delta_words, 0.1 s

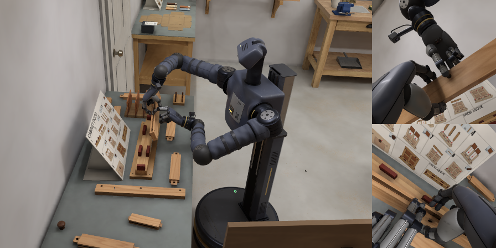R -117 1063 1668, 34 94 -2, -94 34 -1, 42, tips 15 18 124, 24 75 125, 6 75 125, -10 40 66, -22 39 59. L -105 1077 1624, -94 34 2, 34 94 -1, 42, tips 17 -17 125, 24 -75 125, 7 -74 125, -10 -43 56, -22 -42 51. Base. Camera 1268, 3 56 82, 100 -5 0

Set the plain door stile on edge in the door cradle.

R up 1 open 1t500500500i500499500r500500501l500500500 L up 1 tipaway 0 close 15t506455482i497523493m499521493r500500500l500500500
